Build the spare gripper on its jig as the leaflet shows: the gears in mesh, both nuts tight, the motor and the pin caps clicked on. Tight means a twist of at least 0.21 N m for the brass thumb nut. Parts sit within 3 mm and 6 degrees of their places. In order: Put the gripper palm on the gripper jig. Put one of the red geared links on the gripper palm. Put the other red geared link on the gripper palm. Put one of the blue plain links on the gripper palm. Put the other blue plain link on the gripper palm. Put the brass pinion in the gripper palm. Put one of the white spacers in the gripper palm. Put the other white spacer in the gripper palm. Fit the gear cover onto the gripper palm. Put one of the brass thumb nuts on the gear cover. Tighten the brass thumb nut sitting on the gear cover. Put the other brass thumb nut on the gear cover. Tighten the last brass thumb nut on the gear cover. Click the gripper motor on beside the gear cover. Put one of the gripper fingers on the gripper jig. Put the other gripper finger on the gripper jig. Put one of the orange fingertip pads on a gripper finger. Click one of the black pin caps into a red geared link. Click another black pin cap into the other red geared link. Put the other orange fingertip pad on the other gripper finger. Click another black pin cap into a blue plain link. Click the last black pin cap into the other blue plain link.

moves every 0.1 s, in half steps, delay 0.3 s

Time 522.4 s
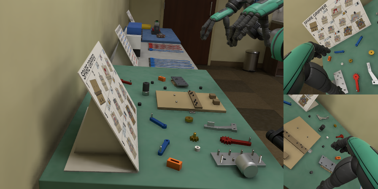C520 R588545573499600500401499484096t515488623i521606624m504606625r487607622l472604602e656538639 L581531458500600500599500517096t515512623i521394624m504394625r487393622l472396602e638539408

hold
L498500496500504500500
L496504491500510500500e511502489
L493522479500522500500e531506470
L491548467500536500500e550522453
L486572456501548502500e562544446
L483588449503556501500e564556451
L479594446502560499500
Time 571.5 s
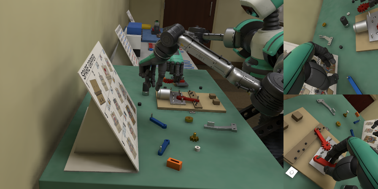C520 R546589550500600499515499401009t515534625i524558626m507559625r490542556l478542551e579555646 L515578487501600500549500413019t516469623i523435625m506434624r490460565l479461559e595562433

R514526492 Li501496501
R504514498
hold
R500498500
hold
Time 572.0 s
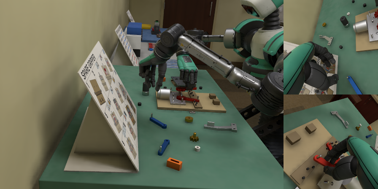C520 R556595543501600499528499404009t515534625i524558626m506558625r489543556l478542551e577558642 L515578487501600500549500413026t515473624i524433625m506433625r490460566l479461560e595561433

hold
R500504500501496502500
R502510499503494501500
R504510500503496501500
R503506501
R499504503
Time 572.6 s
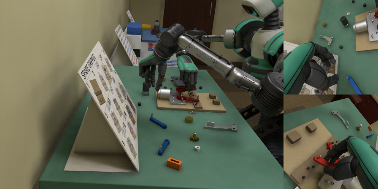C520 R556595543500600500530499405009t515534625i524558626m506558625r489543556l478542551e577558642 L515578487500600500549500413026t515474624i524432626m506433625r490460566l479461560e595561433

hold
R497502499
hold
R501502497
hold
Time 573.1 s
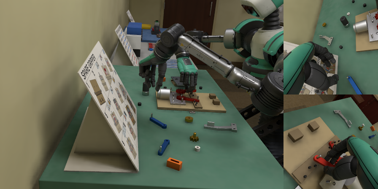C520 R556597543500600500531500405009t515534625i524558626m506558625r489543556l478542551e576558641 L516578487500600500549500413026t515474624i524432626m506433625r490460566l479461560e595561433

R504500500
R503500501
hold
R500502500
hold
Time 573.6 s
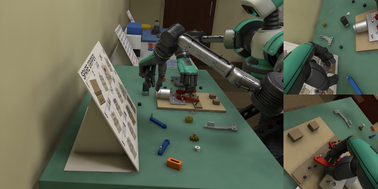C520 R556598543500600500531500405009t515534625i524558626m506558625r489543556l478542551e576559641 L515578487501600500549500413026t515474624i524432626m506433625r490460566l479461560e595561433

hold
hold
R500504500t501515495i498491497m500495498
R500510500
R501510502
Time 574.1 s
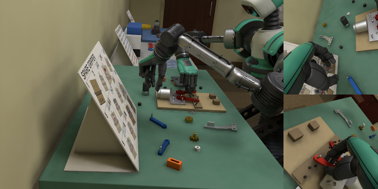C520 R556598543500600500531500405009t515534625i524558626m506558625r489543556l478542551e576559641 L515578487501600500549500413026t515474624i524432626m506433625r490460566l479461560e595561433

hold
hold
hold
R500506500
R500510500
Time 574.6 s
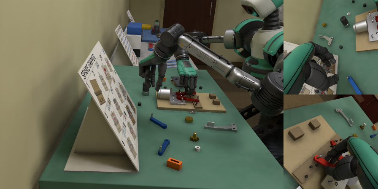C520 R556600543500600500531500405009t515534625i523558626m506558625r489543556l478542551e577560641 L515578487501600500549500413026t515474624i524432626m506433625r490460566l479461560e595561433

R500508500
hold
hold
Rt501508498i500495499m500497499
Rt500501500i500501500m500499500
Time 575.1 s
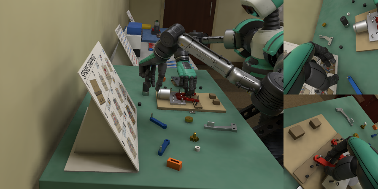C520 R556601543500600500531500405009t515534625i523558626m506558625r489543556l478542551e577560641 L516578487500600500549500413026t515474624i524432626m506433625r490460566l479461560e595561433

Rt500499500m500501500
Rt500499500i499502500m500502500
Rt500498500i500502500m500503500
Rt500498500i500503500m500503500
Rt500495499i500508499m500505499r500499504l500499503
Rt500497499m500504500
Ri501506499r500498507l501498506
